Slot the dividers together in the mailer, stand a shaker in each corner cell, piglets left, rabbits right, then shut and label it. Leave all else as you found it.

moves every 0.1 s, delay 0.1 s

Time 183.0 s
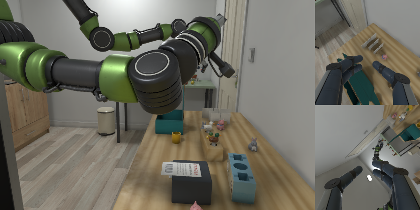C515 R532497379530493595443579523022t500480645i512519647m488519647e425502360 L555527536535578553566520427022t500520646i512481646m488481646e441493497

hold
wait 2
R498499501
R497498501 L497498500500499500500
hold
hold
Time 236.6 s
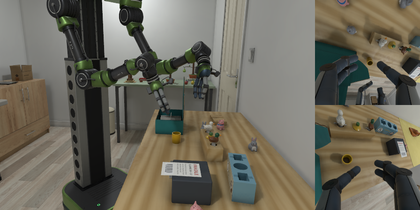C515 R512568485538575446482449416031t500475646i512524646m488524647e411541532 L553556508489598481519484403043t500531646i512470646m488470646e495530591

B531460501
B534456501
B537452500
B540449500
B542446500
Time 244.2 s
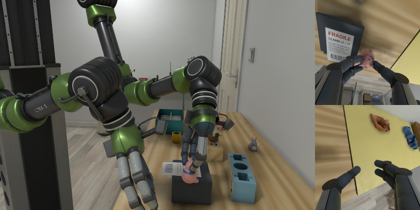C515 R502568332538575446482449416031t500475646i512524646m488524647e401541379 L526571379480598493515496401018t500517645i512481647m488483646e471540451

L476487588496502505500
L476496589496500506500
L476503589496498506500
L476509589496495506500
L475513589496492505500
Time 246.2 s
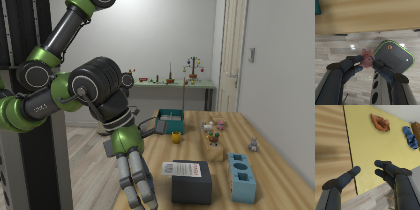C515 R502568332538575446482449416031t500475646i512524646m488524647e401541379 L464597485508597522472523407018t500517645i512481647m488483646e398525437

L491504523510550503500
L497500525509550504500
L503496527508550505500t500492498i500510497
L510490532508550507500
L517483537509550508500
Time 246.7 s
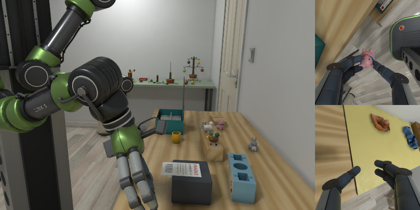C515 R502568332538575446482449416031t500475646i512524646m488524647e401541379 L462597495521595524417531454018t500517645i512481647m488483646e398525436

L526474544509549508500
L534467549510547508500
L541460554510543508500
L546456556510539507500
L550456558510535506500
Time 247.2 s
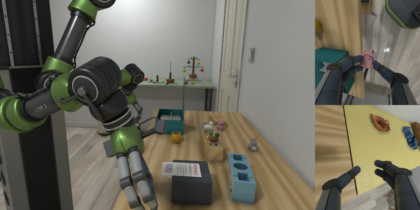C515 R502568332538575446482449416031t500475646i512524646m488524647e401541379 L475585514526594520405522521018t500517646i512481647m488483646e408534445

L553458560509533506500
L555467562507532507500
L556476565505531508500
L554490565502530511500
L549499562501529512500
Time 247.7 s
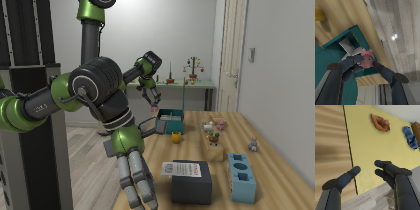C515 R502568332538575446482449416031t500475646i512524646m488524647e401541379 L498571540526595517425509565018t500517646i512481647m488483646e433545464

L538506551499524512500
L527508538499518510500
L515506523499511506500
L507503511
hold
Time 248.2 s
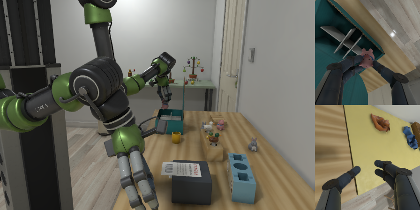C515 R502568332538575446483449416031t500475646i512524646m488524647e401541379 L512573559515598509446500584018t500517646i512481647m488483646e453546482

hold
hold
hold
Li500511496m500504499
hold
L498500499
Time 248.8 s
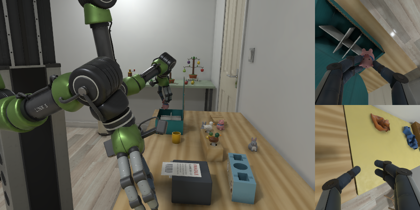C515 R502568332538575446482449416031t500475646i512524646m488524647e401541379 L512573559515598509446500584018t500517646i512481647m488483646e454546483

hold
hold
hold
L498510500500502501500
L498521500501504502500
L498533499
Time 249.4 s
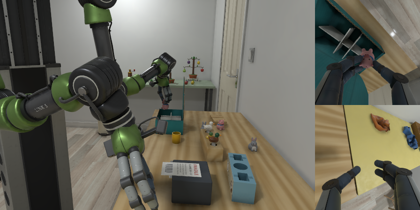C515 R502568332538575446482449416031t500475646i512524646m488524647e401541379 L512574559515598509447500585018t500517646i512481647m488483646e454546482

L498537500
L498536500
L498532500t500494498i500508497m500503499
L499526500t500498499i500503499m500501500
L499520500t500501500i500499500m500499500
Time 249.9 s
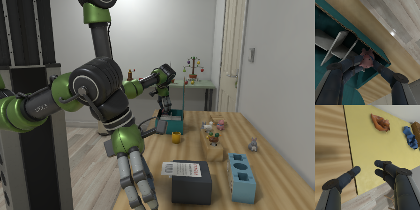C515 R502568332538575446482449416031t500475646i512524646m488524647e401541379 L512588559513599510449498586018t500518646i512481647m488483646e451546480

L499512500t500502500i500498500m500498500
Li500498500m500498500
hold
Lm500500499
Lt500501500m500501500
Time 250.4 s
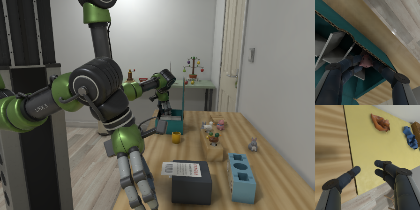C515 R502568332538575446482449416031t500475646i512524646m488524647e401541379 L512594559513599510449498586023t500520646i512479647m488481646e450546479

Li500501500
L499495500
L499487500
L499476500t500501500i500501500m500499500
L499466500
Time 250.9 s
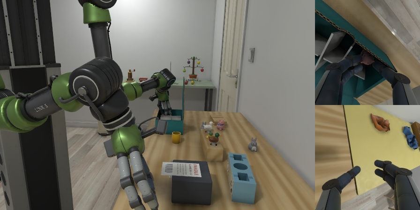C515 R502568332538575446482449416031t500475646i512524646m488524647e401541379 L512593559513599510449498586023t500520646i512479647m488482646e450546479

L501458504500499499500t500508500i500493500m500491500
L504450512499498498500t500510500i500490500m500489500
L509446523497495497500
L514444534496493495500
L519445541495491494500
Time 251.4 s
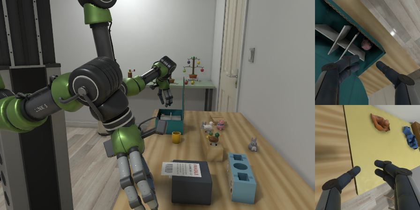C515 R502568332538575446482449416031t500475646i512524646m488524647e401541379 L513575562515598509447500585041t500530646i512472647m488472646e455546484

L522446543494491494500
L528449542494492495500
L536452538494493496500
L547461528496494499500
L557473513499496503500
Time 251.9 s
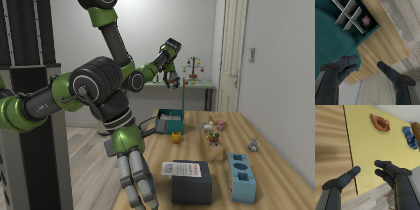C515 R502568332538575446482449416031t500475646i512524646m488524647e401541379 L524554579522598503438511578044t500531646i512470647m488471646e472537506

L563488495502498506500
L563501478505500509500
L560511465507502509500
L555518458509504508500
L550524455509505505500
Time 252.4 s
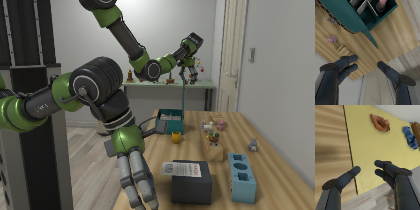C515 R502568332538575446482449416031t500475646i512524646m488524647e401541379 L550549578513599506435504576044t500531646i512470647m488471646e491526511

L546528454509507502500
L543533453509508500500
L540536453508510498500
L537539453506511496500
L535542454504511494500
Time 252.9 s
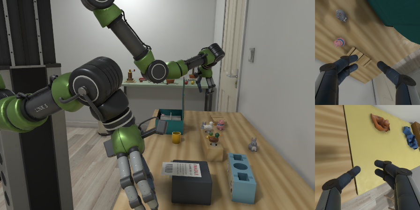C515 R502568332538575446482449416031t500475646i512524646m488524647e401541379 L570561559509598518443490581044t500531646i512470647m488471646e498526499

L532543456502511493500
L530542459501511492500
L524536466499510493500
L517528474499507494500
L511517483499504496500
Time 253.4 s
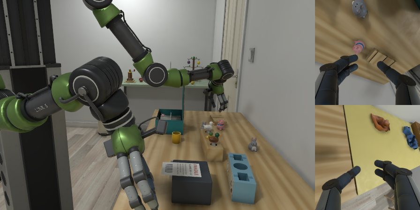C515 R502568332538575446482449416031t500475646i512524646m488524647e401541379 L585579541521596520456491589044t500531646i512470647m488471646e498529490

L505508490499502497500
L502502496
hold
L499499500
hold
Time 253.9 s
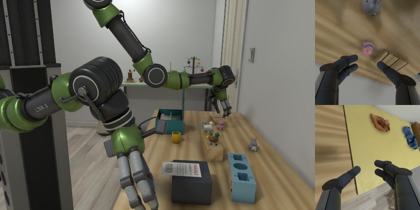C515 R502568332538575446482449416031t500475646i512524646m488524647e401541379 L588584536525595518459494591044t500531646i512470647m488471646e498529488

hold
hold
hold
L498498500
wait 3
L499505500
L499513501
L499521501
L498524501t500495500i500505500m500504501
L498523501t500494500
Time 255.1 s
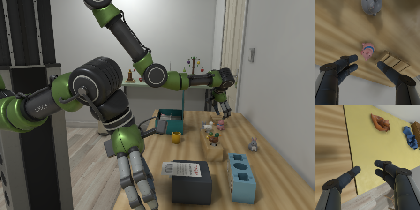C515 R502568332538575446482449416031t500475646i512524646m488524647e401541379 L588588537525595518459494591044t500531646i512470647m488471646e498529488

L498519500t500494500i500506500m500505500
L498512500t500494500i500506500m500506500
Lt500494500i500506500m500506500
L499501500t500494500i500506500m500506500
Lt500494500i500506500m500506500
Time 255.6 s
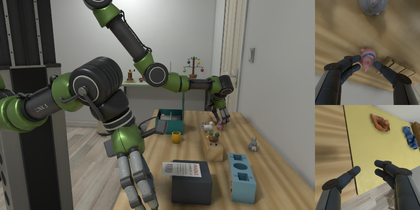C515 R502568332538575446482449416031t500475646i512524646m488524647e401541379 L588595537525595518459494591027t500522646i512478647m488478647e499528489

Lt500499500i500501500m500506500
Lt500497499i500502499m500501499
Lt500494497i500505498m500503498
Lt500491497i500507498m500504498
Lm500505498
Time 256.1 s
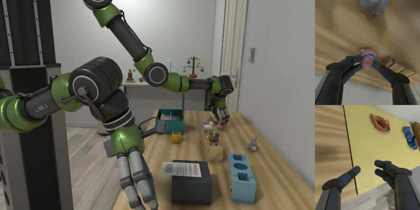C515 R502568332538575446482449416031t500475646i512524646m488524647e401541379 L588596537525595518459494591022t500520646i512480647m488481647e499528489

Lt500493498
hold
hold
L498487500
L498475500
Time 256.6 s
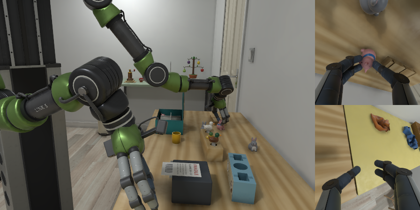C515 R502568332538575446482449416031t500475646i512524646m488524647e401541379 L588596537525595518459494591021t500518645i512480647m488482646e499528489

L498460501500501500500
L496453502
L491449506501502499500
L486448510501503497500
L479447515502504496500t500493498i500507498m500506499
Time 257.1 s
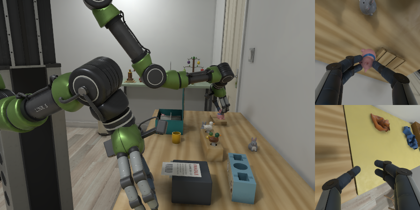C515 R502568332538575446482449416031t500475646i512524646m488524647e401541379 L587579538526595518460494591021t500518645i512480647m488482646e496530488

L475443519502505495500t500492497i500508497
L470441523503506495500t500491497m500507498
L466438526504507494500
L462440530505507495500
L459444532506507496500
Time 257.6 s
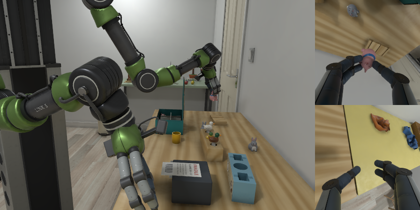C515 R502568332538575446482449416031t500475646i512524646m488524647e401541379 L576555547535592519467493594020t500518645i512481646m488482647e488535490

L456449537508506497500
L454455540508506498500
L451461544508506501500
L447468544507506503500
L441477542507506506500
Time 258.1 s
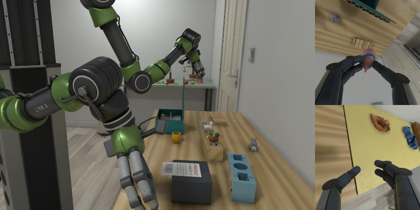C515 R502568332538575446482449416031t500475646i512524646m488524647e401541379 L557535563539589525476484596020t500518645i512481646m488482647e480537495

L436488535506507508500t500493498i500507498m500506498
L434505522505510510500t500494498i500506498m500505498
L436522507503513512500
L448540491500516512500t500492498m500506498
L461552479498517511500i500507498
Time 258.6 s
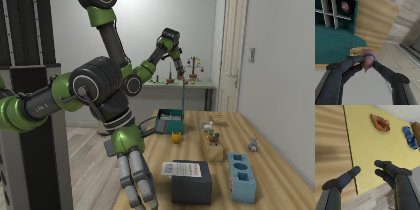C515 R502568332538575446482449416031t500475646i512524646m488524647e401541379 L531535574531592526493475597020t500518645i512481646m488482646e468541496

L478561473495518509500
L490565471493517506500t500493497i500506498
L499565472490516502500t500494498m500505499
L504560474488513498500
L505547479489509496500
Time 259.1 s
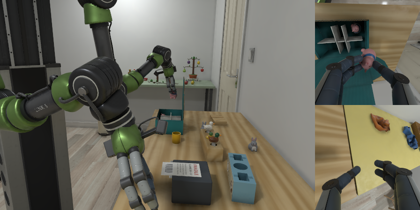C515 R502568332538575446482449416031t500475646i512524646m488524647e401541379 L524561562526596510519485597020t500518645i512481647m488482647e453546483

L504532484491506496500t500492498i500507498m500506498
L501518491494503497500t500492497m500507497
L500508496t500494498i500506498m500505498
hold
L499500499
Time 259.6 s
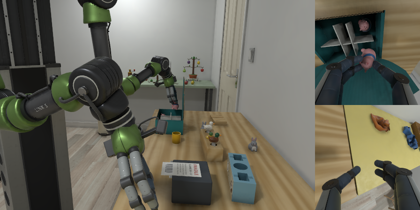C515 R502568332538575446482449416031t500475646i512524646m488524647e401541379 L526573557531595498526494596020t500518645i512481647m488482646e450546479

hold
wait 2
L500505500500495500500
L502513500500491500500
L503522499501489500500
L503528499501490499500
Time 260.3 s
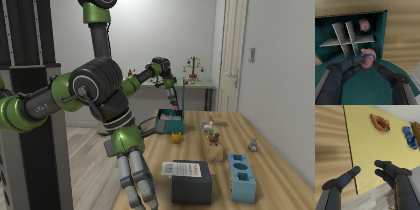C515 R502568332538575446482449416031t500475646i512524646m488524647e401541379 L527575557531595499521494598020t500518645i512481647m488482646e449546479

L502532499501493499500
L502533500
L501529500
L500524500t500495499i500504499m500504499
L499519500500500500500t500498500i500501500m500501500
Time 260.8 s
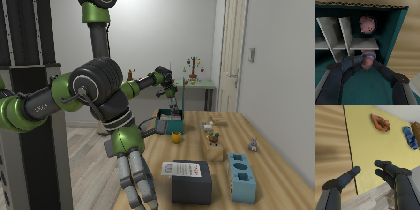C515 R502568332538575446482449416031t500475646i512524646m488524647e401541379 L528588557531595503512493599020t500518645i512481647m488482646e448547477

L499515500t500501500i500499500m500499500
L499509500t500502500i500498500m500498500
Lm500498500
hold
Li500499500
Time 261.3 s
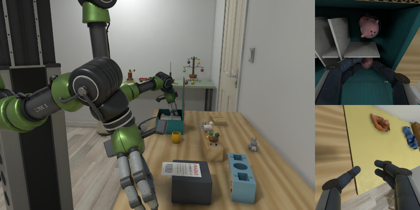C515 R502568332538575446482449416031t500475646i512524646m488524647e401541379 L528594557531595503512493599024t500520646i512479647m488480647e448547477

hold
Lt500502500
L498495500
L498487500
L496475501i500501500
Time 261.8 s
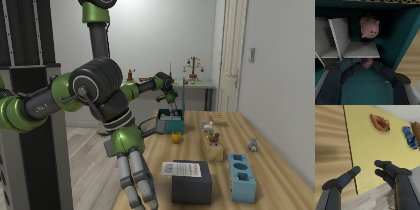C515 R502568332538575446482449416031t500475646i512524646m488524647e401541379 L528593557531595503512493599026t500521646i512478647m488479647e448547477

L492465501
L488454501500498498500
L486444500501495495500
L485436500503490491500
L486430499504486487500
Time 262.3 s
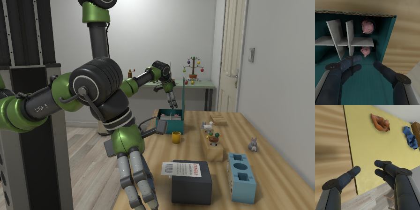C515 R502568332538575446482449416031t500475646i512524646m488524647e401541379 L525576557534594505508492599026t500522646i512479647m488479647e447547476

L488426498504484484500
L491424496504484482500
L497425493503485480500
L507427490502486479500
L519435483500489479500
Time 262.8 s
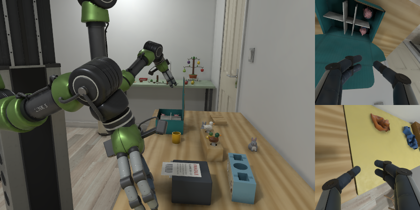C515 R502568332538575446482449416031t500475646i512524646m488524647e401541379 L522545556553582520483487598026t500522646i512479647m488479647e445547474

L533447474497493480500
L542464463495497483500
L546483454493500487500
L546502447492503492500
L543516444492505496500
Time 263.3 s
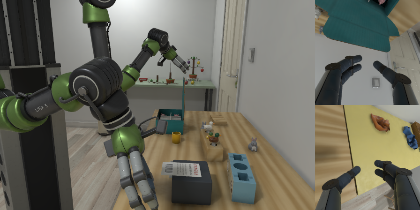C515 R502568332538575446482449416031t500475646i512524646m488524647e401541379 L538528542570568521473498596026t500522646i512479647m488479647e449546477

L540525444492506499500
L539530445493507502500
L539533447494507504500
L541535449495508505500
L542537451496507507500
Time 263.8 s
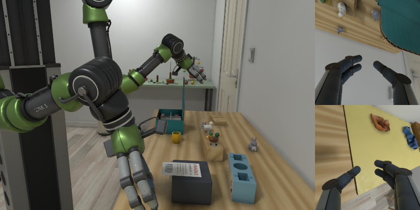C515 R502568332538575446482449416031t500475646i512524646m488524647e401541379 L556539519571570508481507598026t500522646i512479647m488479647e451546476

L544538453496507508500
L545538454497506510500
L546539456498506512500
L547539457499506513500
L548540458500506514500
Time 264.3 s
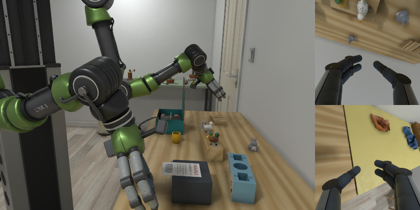C515 R502568332538575446482449416031t500475646i512524646m488524647e401541379 L576556499560580499489510599026t500522646i512479647m488479647e463545476

L548540459500506514500
L549539460501506514500
L548538461501506514500
L545536462501505513500
L538530466501505510500
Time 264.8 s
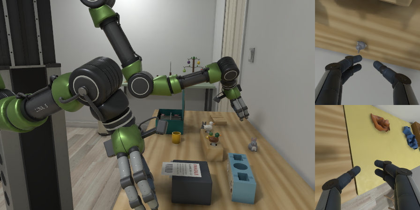C515 R502568332538575446482449416031t500475646i512524646m488524647e401541379 L597574482542591495496507600026t500522646i512479647m488479647e486537472

L528523473501504507500
L517514483500503505500
L508507490
hold
hold
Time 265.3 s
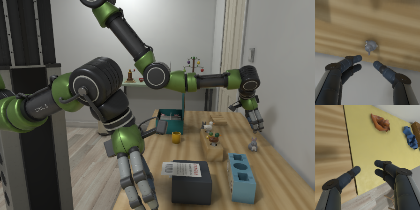C515 R502568332538575446482449416031t500475646i512524646m488524647e401541379 L607582473533594494500506600026t500522646i512479647m488479647e502527468

hold
hold
L499506500
L498514501
L498521501
L498524501t500495500i500505500m500505500
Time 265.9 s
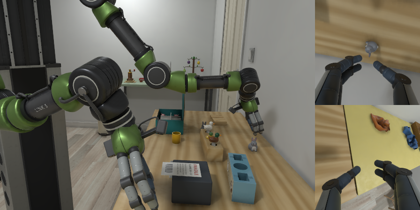C515 R502568332538575446482449416031t500475646i512524646m488524647e401541379 L607585473533594494500507600026t500522646i512479647m488479647e503527468

L499523501t500494500
L498519501t500494500i500506500m500506500
L498512500t500494500i500506500m500506500
L498505500t500494500i500506500m500506500
Lt500494500i500506500m500506500
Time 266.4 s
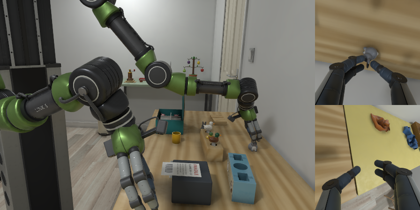C515 R502568332538575446482449416031t500475646i512524646m488524647e401541379 L607594473533594494500507600011t500514646i512486647m488487647e503526468

Lt500494500i500506500m500506500
Lt500499499i500501499m500506499
Lt500497498i500504498m500502499
Lt500493497i500506497m500503498
Lt500490496i500507497m500503498
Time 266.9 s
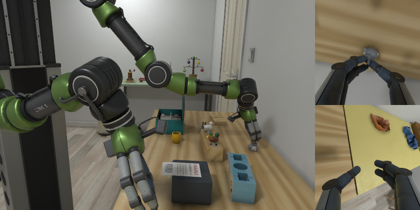C515 R502568332538575446482449416031t500475646i512524646m488524647e401541379 L607594473533594494500507600005t500512646i512488647m488492647e503526468

Li500508497m500504498
Li500509497m500505498
Lt500492497i500510497m500507498
hold
L499494500
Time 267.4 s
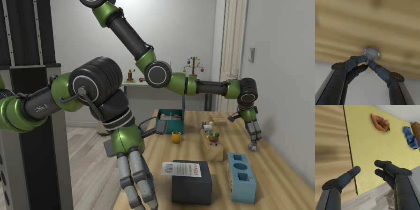C515 R502568332538575446482449416031t500475646i512524646m488524647e401541379 L607594473533594494500507600002t500510645i512489647m488492647e503526468

L499483500
L499468501t500493497i500507497m500505497
L498456502t500494498i500504498
L492453510501501500500
L485458523501503500500
